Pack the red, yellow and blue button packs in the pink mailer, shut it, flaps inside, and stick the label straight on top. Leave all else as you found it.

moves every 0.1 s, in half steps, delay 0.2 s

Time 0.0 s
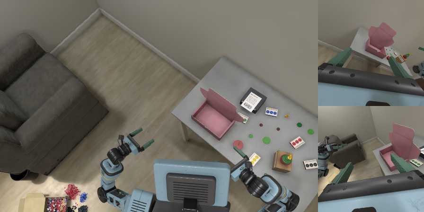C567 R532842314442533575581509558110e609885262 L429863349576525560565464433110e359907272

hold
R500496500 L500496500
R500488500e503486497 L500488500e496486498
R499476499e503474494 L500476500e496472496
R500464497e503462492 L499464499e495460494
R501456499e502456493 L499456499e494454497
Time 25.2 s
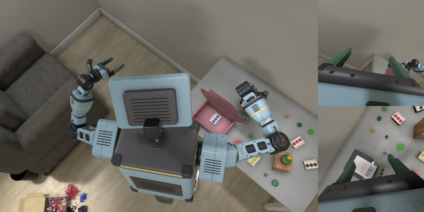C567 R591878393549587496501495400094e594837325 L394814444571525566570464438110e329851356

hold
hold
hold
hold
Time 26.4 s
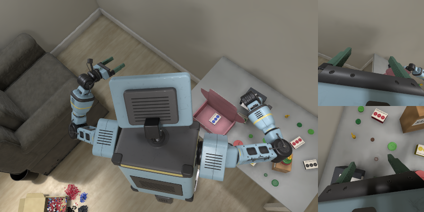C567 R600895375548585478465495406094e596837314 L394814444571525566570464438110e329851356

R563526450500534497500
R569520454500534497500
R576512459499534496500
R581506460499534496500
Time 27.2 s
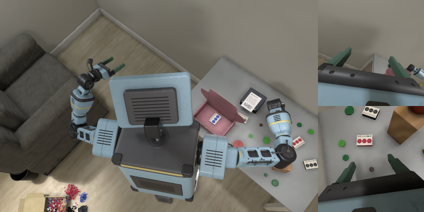C567 R631903356535583456424499435094e598833308 L395814444571525566570464438110e329851356

R546504479500520497500
R516500493
hold
hold
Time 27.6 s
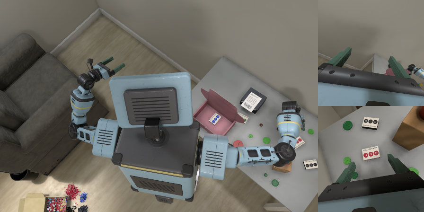C567 R641904351530582451415500448094e597834310 L395814444571525566570464438110e329851356

R513524485
R525548468
R527560464500502500500
R524554467
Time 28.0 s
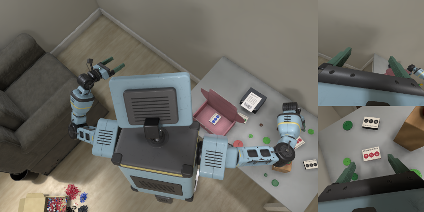C567 R644908348530582451415500448094e597835310 L394814444571525566570464438110e329851356

R518548475
R511540482
R505526490
R503512497
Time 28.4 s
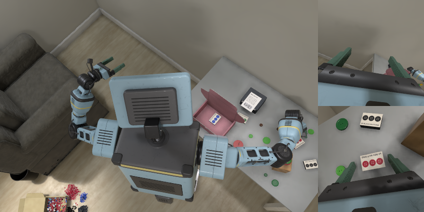C567 R648919342529582451414500449094e595840311 L394814444571525566570464438110e329851356

hold
hold
R500500500500500500470
hold
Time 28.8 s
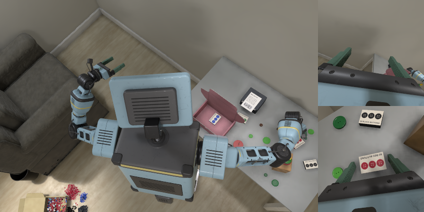C567 R648921342530582451414500449094e594841311 L394814444571525566570464438110e329851356

hold
hold
hold
hold
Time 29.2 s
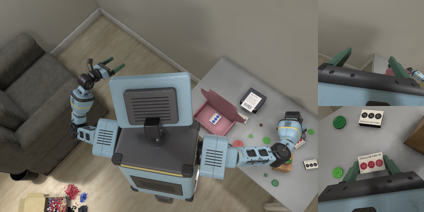C567 R648921342529582451414500449069e594841311 L395814444571525566570464438110e329851356

R500500500500500500494
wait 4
R487462512500496500500
R471430524500490500500
R444434536500480500500
R418460547500470500500
R405474553500464500500
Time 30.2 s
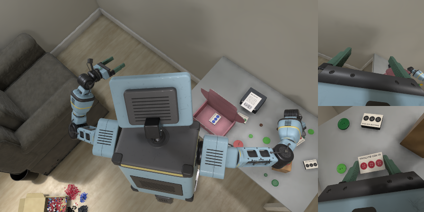C567 R644911345532582453417500444069e597834306 L395814444571525566570464438110e329851356

R403480552499462501500
R402482553499462501500
R405480556500462500500
R416476559500462500500
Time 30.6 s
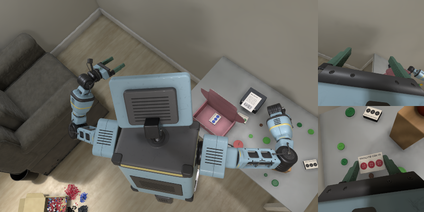C567 R624906356544582462435500424069e598832305 L395814444571525566570464438110e329851356

R430472563500462500500
R449464572500462500500
R469458578500462500500
R491450585500462500500
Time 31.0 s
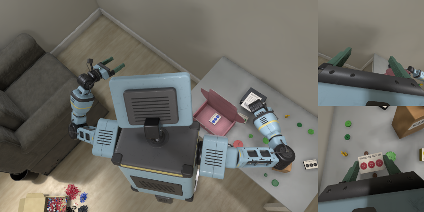C567 R607900369553582477459500409069e596837310 L395814444571525566570464438110e329851356

R507444589500462500500
R517440594500462500500
R518444587500464500500
R512464554500476500500
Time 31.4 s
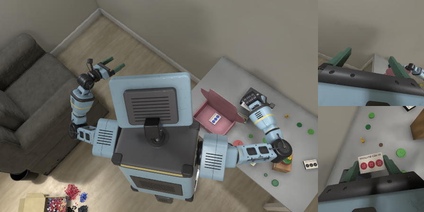C567 R606889387557582492486500401069e595837319 L395814444571525566570464438110e329851356

R505488520
hold
hold
B499501499
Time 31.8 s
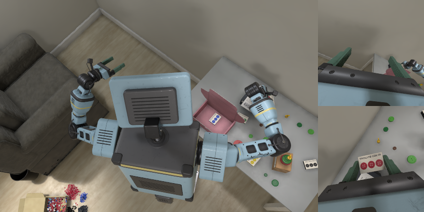C567 R608883397557582500500500400069e595837322 L395814444571525566570464438110e329851356

B492504492
B479510479
R497496494 B465518464
B455523455
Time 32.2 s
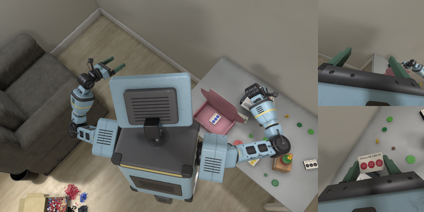C567 R608884391557582498497499400069e592837315 L396815444573525564568464437110e328851356

B452525451
B455524454
B464520462
B477512475
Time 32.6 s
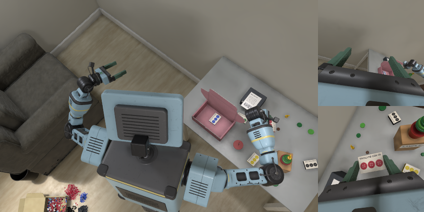C567 R602882350557582491484500401069e577837279 L400814432581525553559464428110e321851356

B491504490
hold
hold
hold
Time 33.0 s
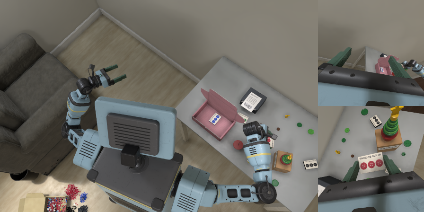C567 R600883339556582488479500402069e571837268 L401814429583525550555464425110e318851357

hold
hold
hold
hold
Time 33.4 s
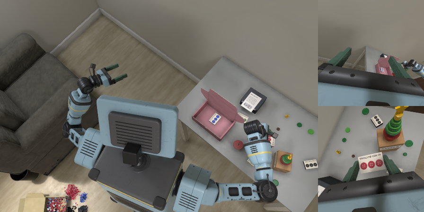C567 R600883339556582488479500402069e572837269 L401814429583525550556464425110e319851357

hold
hold
R457498507500486500500
R416500516500472500500
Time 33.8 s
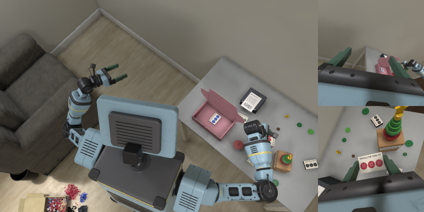C567 R600883339556582488479500402069e572837269 L401814429583525550556464425110e319851357

R399500518500466500500
R399500521500466500500
R400502525500466500500
R403506531499466501500
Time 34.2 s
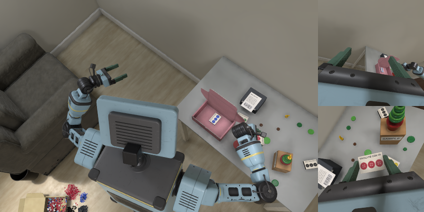C567 R581882343558582501502500400069e571838268 L401814429583525550556464425110e319851357

R407508541499466501500
R411512551500466500500
R416516559500466500500
R421518565500464500500
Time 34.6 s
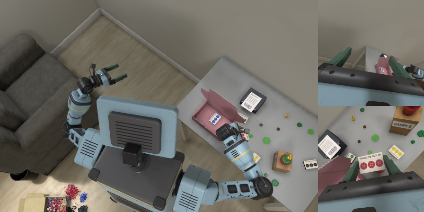C567 R560884351555582515527500404069e567845275 L401814429583525550556464425110e319851357

R427520571500464500500
R427522574501466501500
R427522577501466501500
R428522575500464500500
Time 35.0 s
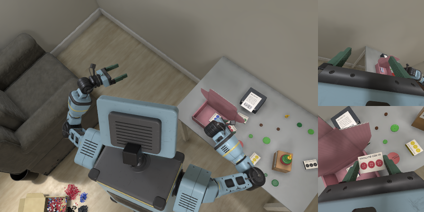C567 R544888366549582529551500414069e562852287 L401814429583525550556464425110e319851357

R428522575500464500500
R433520568500468500500
R458512542501480501500
R484504515
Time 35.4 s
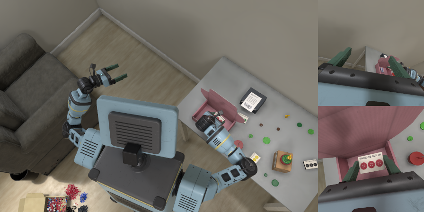C567 R529893382541582540571499430069e554855299 L401814430583525550556464425110e319851357

hold
hold
R501500499
hold
